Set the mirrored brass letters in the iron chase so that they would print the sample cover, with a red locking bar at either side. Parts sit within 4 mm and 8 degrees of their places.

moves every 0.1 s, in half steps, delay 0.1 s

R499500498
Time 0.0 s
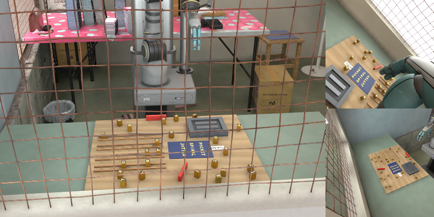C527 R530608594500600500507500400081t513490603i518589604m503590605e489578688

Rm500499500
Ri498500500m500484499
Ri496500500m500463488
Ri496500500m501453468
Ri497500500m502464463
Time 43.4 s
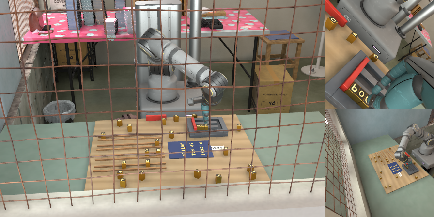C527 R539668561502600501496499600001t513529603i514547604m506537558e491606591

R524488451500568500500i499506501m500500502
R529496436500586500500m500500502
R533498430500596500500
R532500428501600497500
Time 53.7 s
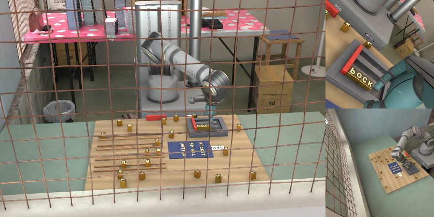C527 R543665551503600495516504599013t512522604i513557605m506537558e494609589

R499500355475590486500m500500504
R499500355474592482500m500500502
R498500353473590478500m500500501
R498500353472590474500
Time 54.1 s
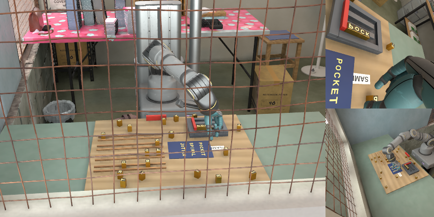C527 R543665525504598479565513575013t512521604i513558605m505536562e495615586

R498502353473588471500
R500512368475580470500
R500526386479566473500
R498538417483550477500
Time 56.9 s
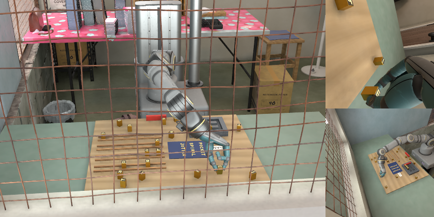C527 R543669493508589455598500519003t513529604i513553605m505536558e495626581

R501482624491424500500e422450533
R502494644492412502500
R502498651490408503500m500500498
R504500650489406506500
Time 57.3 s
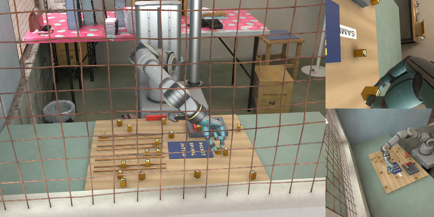C527 R544665514527587458580503560003t513529604i513553605m505536556e483617587

R504500650490406507500
R506500651491406509500m500501498
R506500647492408511500
R505502631492418511500
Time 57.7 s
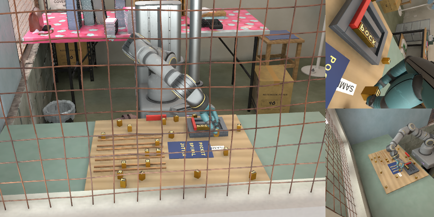C527 R546665540543586472536512593003t513529604i513553605m506537554e477610592

R504502609494430510500
R503506582495448507500
R503508555497464504500
R500508530499482503500
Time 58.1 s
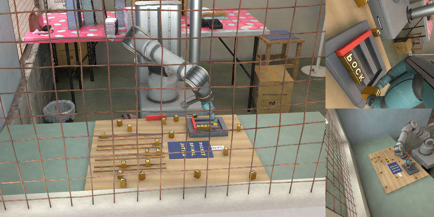C527 R547666559546587486497517598003t513529604i513553605m506537553e476605596

R499504512
hold
hold
hold
R499502498502498499500
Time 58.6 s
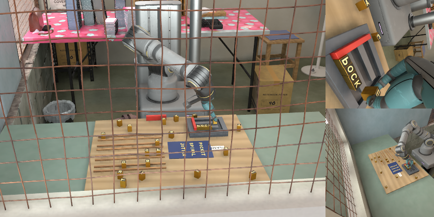C527 R547667562546588489491517598003t513529604i513553605m506537553e476605597

R499506498503498501500
R498510496504498500500
R500512496504500500500
R500512496504500500500
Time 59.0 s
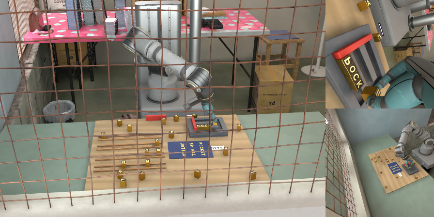C527 R547668562546588491490515598003t513529604i513553605m506537553e477606596

R501512497
R499512498503500501500
R499514498
R498512501
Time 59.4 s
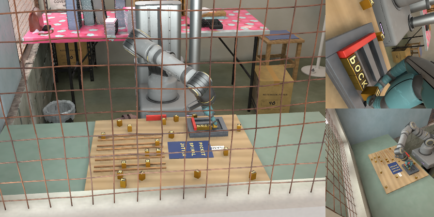C527 R547670561546588493490513599003t513529604i513553605m506537553e477607594

R499508503
R498506505
R498506505503500501500
R498506501510500501500
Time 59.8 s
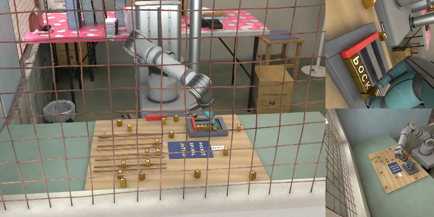C527 R547672562546588493490513599003t513529604i513553605m506537553e477608594

R497508495519500501500
R495510491523500501500
R493510490524500503500t502512496
R494506492519500501500t501506498i501494498
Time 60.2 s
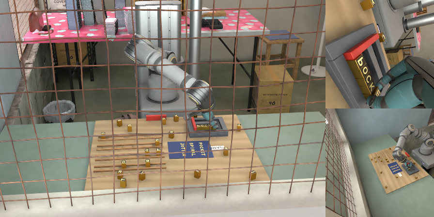C527 R546674561545589502490502599003t513529604i513553605m506537553e479611591

R495502496t500499500i500500499
Ri500501500
Rt500498500i500501500
Rt500497500i500501500
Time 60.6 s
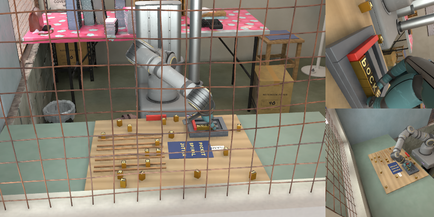C527 R546674561545589508490496599005t512528604i513555605m506537553e480615588

Rt501497500i500501500
Rt501497500i500501500
R500498500
R500486500t501498500i500499500
R500468500
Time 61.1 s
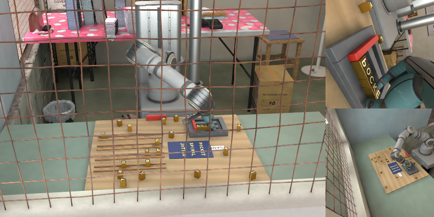C527 R546674561545589508490496599009t512525604i513556605m506537553e480615589

R513454502501502506500t500498500m500499503
R534450509501508518500i500501500m500499505
R568460516500516534500t500497500i500502500m500500503
R599476524499524548500m500500505
